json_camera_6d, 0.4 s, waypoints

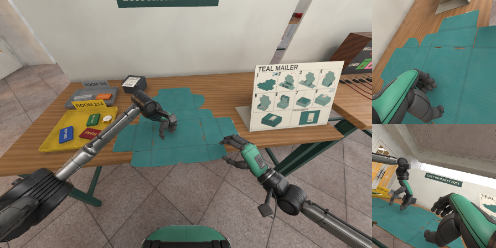R 145 98 482, -60 -5 80, -16 -97 -18, 46, tips 15 17 124, 21 77 125, 4 77 125, -12 78 122, -27 80 109. L -84 44 586, -11 79 60, -54 46 -70, 44, tips 15 -17 124, 21 -76 126, 4 -76 125, -12 -77 122, -28 -79 109. Base. Head 0 39. Camera 1279, 0 -68 -73
{"right": {"position": [0.145, 0.098, 0.482], "rotation": [-0.783, 0.238, -0.575, -0.159, -0.970, -0.185], "gripper": 0.046, "thumb": [0.015, 0.017, 0.124], "index": [0.021, 0.077, 0.125], "middle": [0.004, 0.077, 0.125], "ring": [-0.012, 0.078, 0.122], "little": [-0.027, 0.080, 0.109]}, "left": {"position": [-0.084, 0.044, 0.586], "rotation": [0.834, 0.406, -0.373, -0.540, 0.462, -0.704], "gripper": 0.044, "thumb": [0.015, -0.017, 0.124], "index": [0.021, -0.076, 0.126], "middle": [0.004, -0.076, 0.125], "ring": [-0.012, -0.077, 0.122], "little": [-0.028, -0.079, 0.109]}, "base": [0.000, 0.000, 0.000], "head": [0.002, 0.682]}

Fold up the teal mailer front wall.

{"right": {"position": [0.051, 0.140, 0.524], "rotation": [-0.787, 0.236, -0.571, -0.156, -0.970, -0.186], "gripper": 0.046, "thumb": [0.015, 0.017, 0.124], "index": [0.021, 0.077, 0.125], "middle": [0.004, 0.077, 0.125], "ring": [-0.012, 0.078, 0.122], "little": [-0.027, 0.080, 0.109]}, "left": {"position": [-0.084, 0.044, 0.586], "rotation": [0.834, 0.406, -0.374, -0.540, 0.462, -0.704], "gripper": 0.044, "thumb": [0.015, -0.016, 0.125], "index": [0.021, -0.077, 0.126], "middle": [0.004, -0.076, 0.125], "ring": [-0.012, -0.078, 0.122], "little": [-0.028, -0.079, 0.109]}, "base": [0.000, 0.000, 0.000], "head": [0.002, 0.682]}
